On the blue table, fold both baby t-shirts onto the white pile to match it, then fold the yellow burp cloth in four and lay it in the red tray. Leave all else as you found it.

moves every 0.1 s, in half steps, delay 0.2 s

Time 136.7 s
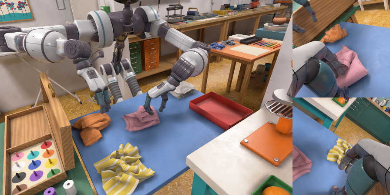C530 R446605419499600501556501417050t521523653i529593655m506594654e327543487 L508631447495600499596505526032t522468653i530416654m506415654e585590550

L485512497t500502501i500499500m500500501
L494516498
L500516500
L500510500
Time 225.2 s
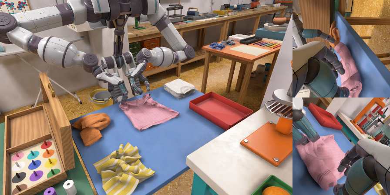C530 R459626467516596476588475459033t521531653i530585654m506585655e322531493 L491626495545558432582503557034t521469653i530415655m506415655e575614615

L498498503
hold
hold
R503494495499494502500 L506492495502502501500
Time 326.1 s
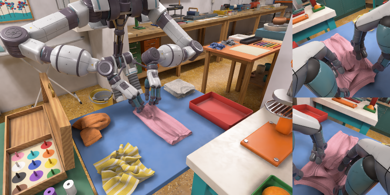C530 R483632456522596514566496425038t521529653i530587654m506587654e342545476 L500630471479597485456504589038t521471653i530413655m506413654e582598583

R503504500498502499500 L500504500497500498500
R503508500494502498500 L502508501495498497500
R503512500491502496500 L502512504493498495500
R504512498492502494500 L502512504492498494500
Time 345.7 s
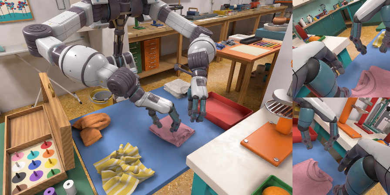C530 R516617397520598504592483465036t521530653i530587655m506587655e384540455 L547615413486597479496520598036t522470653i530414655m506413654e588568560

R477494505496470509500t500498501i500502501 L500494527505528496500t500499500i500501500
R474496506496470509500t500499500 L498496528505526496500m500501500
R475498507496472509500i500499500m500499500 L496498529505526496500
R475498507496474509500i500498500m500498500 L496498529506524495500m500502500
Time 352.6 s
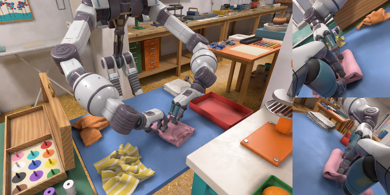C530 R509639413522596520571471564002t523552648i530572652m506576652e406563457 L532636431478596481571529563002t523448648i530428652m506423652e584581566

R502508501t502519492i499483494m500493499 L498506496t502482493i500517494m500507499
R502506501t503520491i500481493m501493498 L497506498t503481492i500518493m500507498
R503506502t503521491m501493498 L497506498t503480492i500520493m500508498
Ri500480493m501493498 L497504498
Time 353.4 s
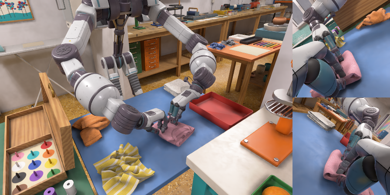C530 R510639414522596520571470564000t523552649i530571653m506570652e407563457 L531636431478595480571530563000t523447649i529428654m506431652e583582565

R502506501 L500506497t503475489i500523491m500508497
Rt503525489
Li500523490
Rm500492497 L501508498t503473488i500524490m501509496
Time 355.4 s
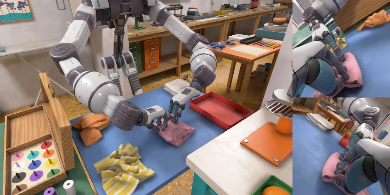C530 R510635414522596520571471564000t523553651i535569654m506567653e405562457 L530632430478596480571530563000t519445650i537439652m507431655e584581564

R504470498503502502500m501491496 L503470495503502502500
R504474498505502503500 L505474496503504502500i494515492
R504476498505502503500e503482495 L505478496505504503500t511473488i500519491m501515493
R504480498503502502500 L506480495
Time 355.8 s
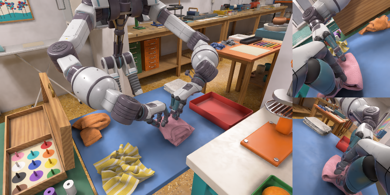C530 R511629414521596521573471562000t523553651i535569654m506567653e404560456 L531626429476596482572529563000t513444650i528437653m506430656e585578563

R503484500502502501500 L505484496503502502500
L504492498t512472487
R500498500
hold
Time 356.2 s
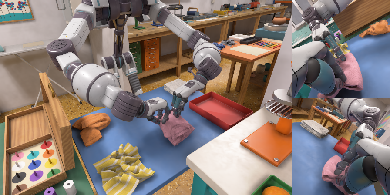C530 R511625414519595523574471560000t524553651i535569654m506567653e404557455 L532622429474595485573529562000t513445650i528437653m506430656e584576561

hold
hold
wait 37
R501490506500502500500 L501490506e509488504
R500480510 L502480511498502499500e516486509
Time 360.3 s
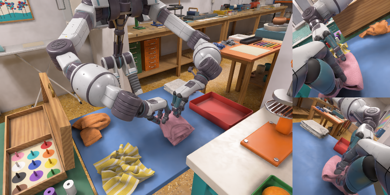C530 R511625414520595523574471560000t524553651i535569654m506567653e404557455 L532622429474596485573529562000t513445650i528437653m506430656e584576561

R498472516 L502470514
R499472522501502498500 L499474519500502500500
R499468522 L502468518500502500500
R500468524501502498500 L501470523500504500500
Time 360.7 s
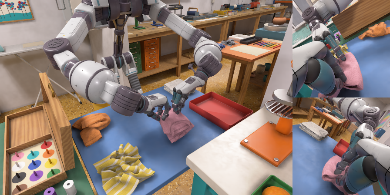C530 R512621416520595522575471559000t524553651i535569654m506567653e401556455 L532618431475596485573529561000t513445650i528437653m506430656e587573562

R499472529500504500500 L500472527
R499474533 L501476530
R497478539e466486503 L499476536500502500500
R494480543501502498500 L496480541500504500500
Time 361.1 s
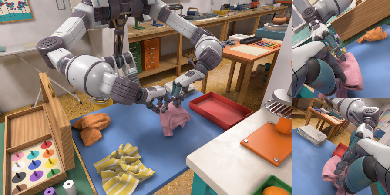C530 R511614422521595522576471558000t524553651i535569654m506567653e394554456 L533612436475596485575529560000t513445650i528437653m506430656e591572566

R493482549 L495482548e528494537
R490484556500502500500 L492484553499502502500e529494542
R489486561500502500500 L491484557499502502500
R491484562 L492484560500504500500
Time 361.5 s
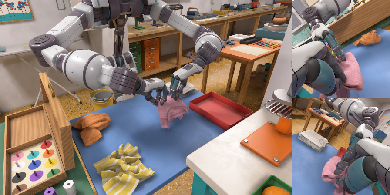C530 R510610432521595521577470557000t523553651i535569654m506567653e386551457 L532608446475596485576529559000t513445650i528437653m506430656e596570573

R492488563501502498500 L493488561
R496488561e464488509 L496488561
R501490562500502500500 L502490560500502500500
R505490562 L507490559
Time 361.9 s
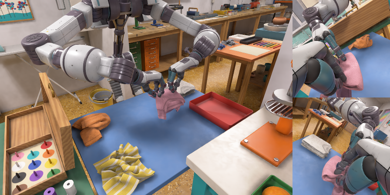C530 R509607443522595520578470556000t523553651i535569654m506567653e377550459 L530605457475596485577529557000t513445650i528437653m506430656e601570583

R509490563500500497500 L512490560499502502500
R513492561 L515490562499502502500e523488558
R519492563 L519492563500502500500
R523492565498502499500 L522492562
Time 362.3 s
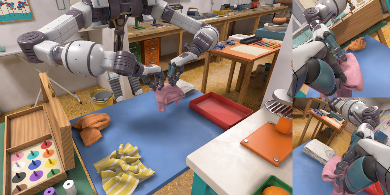C530 R510605458523595519578470555000t523553651i535569654m506567653e372548460 L532602471475595484577530556000t513445650i528437653m506430656e606569595

R523494565e505494496 L524494563500502500500
R525494562e509492494 L527492563498502499500
R527494558498500499500 L529494560
R527496558 L528498557500502500500
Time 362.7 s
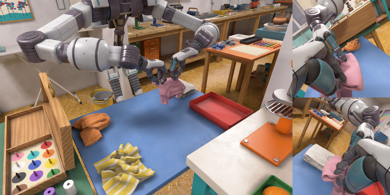C530 R515603472524596518578471555000t523553651i535569654m506567653e372547460 L537600485475595483578530555000t513445650i528437653m506430656e611566609

R528498554 L528500554
R529500552 L529500552
R529502550e526500491 L530500548e508480555
R528502547e526498491 L528502547e507478552
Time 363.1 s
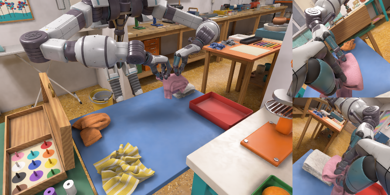C530 R521602484524596517578471555000t523553651i535569654m506567653e376547459 L543600497476595482578530554000t513445650i528437653m506430656e613564623

R529502545e529500491 L529504545
R529506542e530504492 L530506544
R530506541e530504492 L528504540
R528506537 L528506537
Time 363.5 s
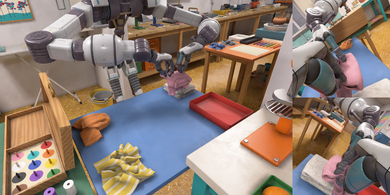C530 R527603494524596517578471555000t523553651i535569654m506567653e382547457 L549601507476595483578530554000t513445650i528437653m506430656e615560634

R526506536 L526508536
R524504532 L526506533
R524506529 L525506530
R522506525 L523506526
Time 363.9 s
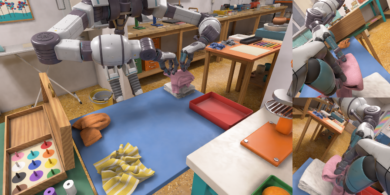C530 R533604502524596517578470555000t523553651i535569654m506567653e389548455 L555602515476595483578530554000t513445650i528437653m506430656e615557644

R518506523 L521504522
R516504519e520496497 L516506519
R510502510 L509504511
R505500503
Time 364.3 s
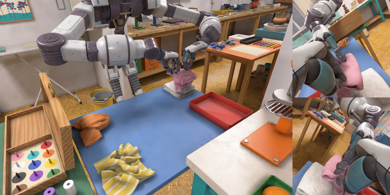C530 R537605507524596517578470555000t523553651i535569654m506567653e395550454 L559603521476595483578530554000t513445650i528437653m506430656e614555651

hold
hold
hold
hold
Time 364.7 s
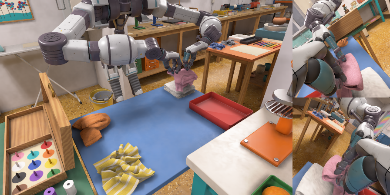C530 R538606508524595517578470555000t523553651i535569654m506567653e397549454 L560603521475595483578530554000t513445650i528437653m506430656e614554652

hold
hold
R498500499500502500500
hold
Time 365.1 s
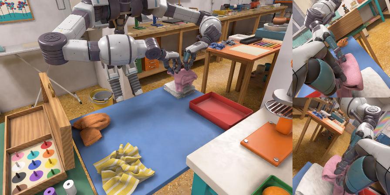C530 R538606508524595517578470555000t523553651i535569654m506567653e397549454 L560603521476595483578530554000t513445650i528437653m506430656e614554652

hold
hold
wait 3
R509500491498498499500 L509500491498500499500
R517500483 L516500484497498498500
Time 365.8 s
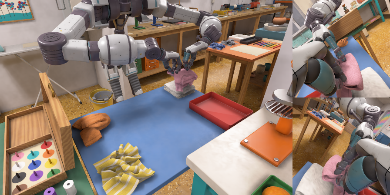C530 R538606508524595517578470554000t523553651i535569654m506567653e397549454 L560603521476595483578530554000t513445650i528437653m506430656e614554652

R521502478498498499500 L518502481
R521504478497498498500 L517502483498498499500
R516504484497496498500 L515502486497496498500
R511504488497496498500 L511504491495496497500
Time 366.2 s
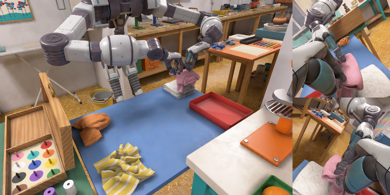C530 R542606504525595516577470556000t523553651i535569654m506567653e399550454 L563603518477595481578530555000t513445650i528437653m506430656e614555650

R505512496495498497500 L507512497495498497500
R502520501493500495500 L502520501495498497500
R498526506e500502500 L497526508495498497500
R496526509497500498500e497502500 L494526513497500498500e500496514
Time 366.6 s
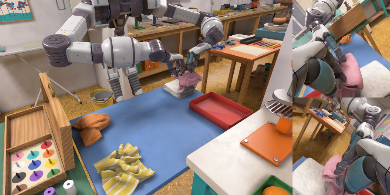C530 R544608503527595514576470558000t523553651i535569654m506567653e401552454 L566605516479595478578530555000t513445650i528437653m506430656e614556650

R490522515 L490522517
R485520521 L488520521
R484518523 L484520523
R484520523 L484520523
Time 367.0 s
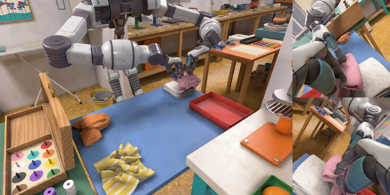C530 R542613505528595512575470559000t523553651i535569654m506567653e400553454 L564610519480595476578530555000t513445650i528437653m506430656e614556653

R486520520502500501500 L486520520502500501500
R489522519 L487520518
R490520515503500502500 L488520516502500501500
R490520515 L490520515503500502500
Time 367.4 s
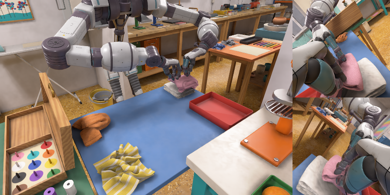C530 R539617510528595513575470559000t523553651i535569654m506567653e398555455 L561615524480595477578530555000t513445650i528437653m506430656e613556657

R491518513503500502500 L491518513503500502500
R491518513503500502500 L492518511503500502500
R493516510503500502500 L495518511503500502500
R494516508503500502500 L496516509503500502500
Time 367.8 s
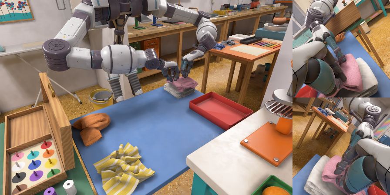C530 R537621513526595515576470558000t523553651i535569654m506567653e397557456 L559619527479595479577530556000t513445650i528437653m506430656e612556659

R497510505 L497508505
hold
hold
hold
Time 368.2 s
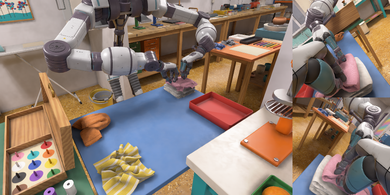C530 R536624514525595516576470558000t523553651i535569654m506567653e397559457 L558621528478595480577530556000t513445650i528437653m506430656e612557659

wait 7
R498500503 L497502505
R495502507500498500500 L493502510500498500500
R493504510499496502500e504494498 L492504511500496500500
R493504510499496502500 L491506513
R496506509500496500500 L492508511502496501500
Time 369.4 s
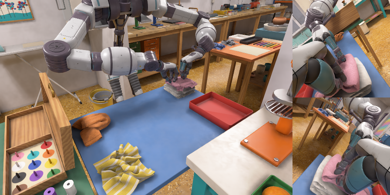C530 R536624515525595516576470558000t523553651i535569654m506567653e397559457 L557622529478595480577530557000t513445650i528437653m506430656e612557660

R494510508502496501500 L490510510
R495510507502496501500 L493510507500498503500
R495510504502496501500 L495510507500498503500
R495512504 L497512505502498501500
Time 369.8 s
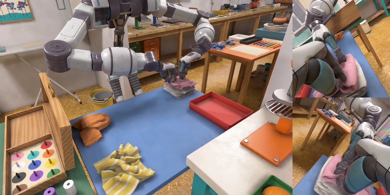C530 R534626517524596517574471560000t524553651i535569654m506567653e397559457 L555623532478595480575530559000t513445650i528437653m506430656e611556662

R498512503502498501500 L495512504502498501500
L496508502
R500506500
hold
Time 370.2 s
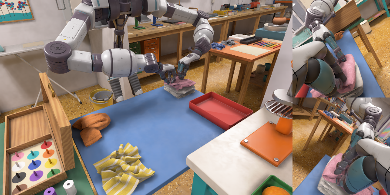C530 R533627518523596518573471561000t524553651i535569654m506566653e397561457 L554625533477595480574530560000t513445650i528437653m506430656e611556663

hold
R500496500 L501492498
R501486498502502501500 L502482497
R502478497 L505474493501502498500
R503472492500502500500 L506470492e507486490
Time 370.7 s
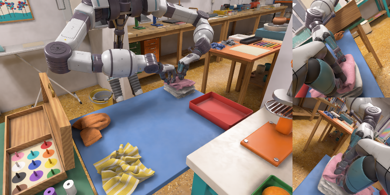C530 R533627518523596519573470562000t524553651i535569654m506566653e397561457 L554625533477595480574531560000t513445650i528437653m506430656e611556663

R504466491 L508466489
R507464490498502499500e504474491 L509464487500502500500
R511462488498502499500 L510462485498502499500
R512458484497502498500 L514458483497502498500
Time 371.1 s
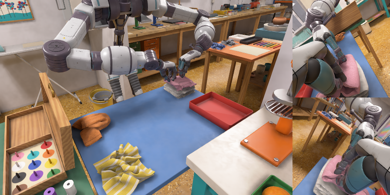C530 R534622516523596519574470561000t524553651i535569654m506567653e397558457 L555619531477596481574530560000t513445650i528437653m506430656e612554662

R514458480497502498500 L515458482497502498500
R516460477497502498500 L515462476497500498500
R517468475497502498500 L517468473497500498500
R520474472497502498500 L520474472497502498500
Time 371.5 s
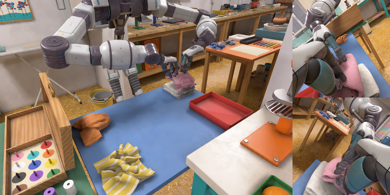C530 R537613513525596516574471560000t524553651i535569654m506567653e397553455 L558610528478595480576530558000t513445650i528437653m506430656e613553660

R522480469497500498500 L522482469497500498500
R523484465495500497500e515488496 L525484464495500497500
R525488461495500497500e515488496 L525486461495500497500
R527488462495500497500 L524490463495500497500
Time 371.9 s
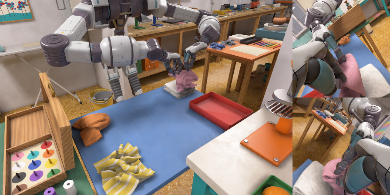C530 R541607507526595514574471560000t524553651i535569654m506567653e399551454 L562604522480595478577530557000t513445650i528437653m506430656e614553656

R523494467 L521496466
R518498471497500498500 L520500472497500498500e503504478
R515510476 L516508477
R513518482 L511518481
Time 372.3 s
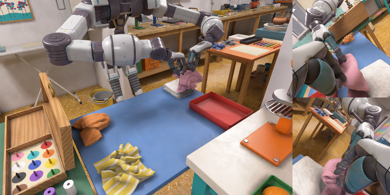C530 R546605499528595511574471561000t524553651i535569654m506567653e402550453 L567602514481595475577530556000t513445650i528437653m506430656e614556650

R510524485 L510524485
R508524489 L508524489
R505516493 L503516495
L500506500
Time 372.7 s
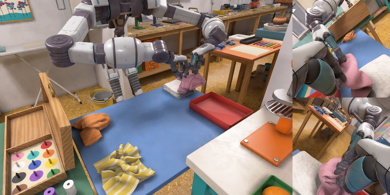C530 R549608495529595510574471561000t524553651i535569654m506567653e404552454 L570605509482595474578530556000t513445650i528437653m506430656e614558646

hold
hold
hold
hold
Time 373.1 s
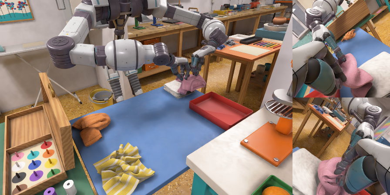C530 R550610494529595510574471561000t524553651i535569654m506567653e405554454 L571607509482595474578530556000t513445650i528437653m506430656e614559645

hold
R495498507 L497498505
R491494513502500501500 L492494511502500501500
R487492518e494488498 L487494518
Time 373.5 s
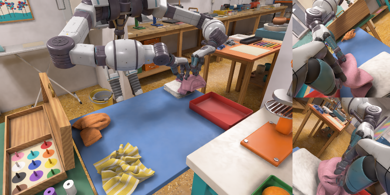C530 R549610494529595510574471561000t524553651i535569654m506567653e405554454 L571607509482595474577530556000t513445650i528437653m506430656e614559645

R486492520502500501500 L486494520500500503500
R485496521503500502500 L486496520502500504500
R484500523 L485496521503500502500
R484500523503500502500 L484498523503500502500
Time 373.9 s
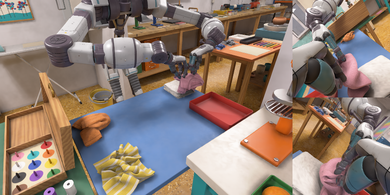C530 R547609498528595511574471561000t524553651i535569654m506567653e403552454 L568606512481595475577530556000t513445650i528437653m506430656e614557648

R484500523503500502500 L484500523503500502500
R484502526503500502500 L484504526503500502500
R484504526503500502500 L484506526505500503500
R484506526505500503500e494496498 L484506523
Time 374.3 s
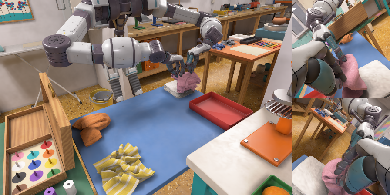C530 R543609503527595513574471560000t524553651i535569654m506567653e401552454 L565606517480595477577530557000t513445650i528437653m506430656e614556652

R485506521505500503500 L486506520503500502500e501488513
R487508518 L489508519503500502500
R487510518503498502500 L490508517503500502500
R488514516 L488514516503500502500
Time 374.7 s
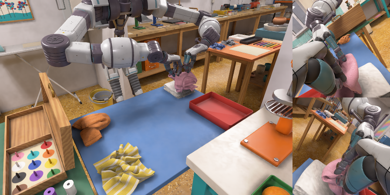C530 R540610507525596516575471559000t524553651i535569654m506567653e399551454 L562607522478595479576530558000t513445650i528437653m506430656e614554655

R492510511503500502500 L491512513503500502500
R495508507
hold
R500500500 L500500500
